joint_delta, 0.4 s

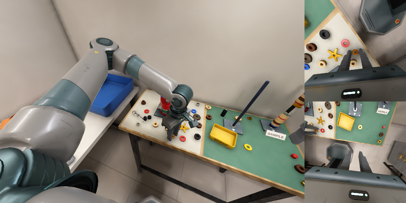R joints 120 52 -91 126 -61 98 71, 435 -247 1047, 0 0 -100, 8 -100 0, 29. L joints 98 27 -109 125 87 -74 -18, 461 85 792, 0 0 -100, -91 42 0, 34. Torso joints 588. Base. Camera 130 36 1319, 66 33 -67, 44 -90 0

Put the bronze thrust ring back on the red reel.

L503501502500505498498466 B500500500
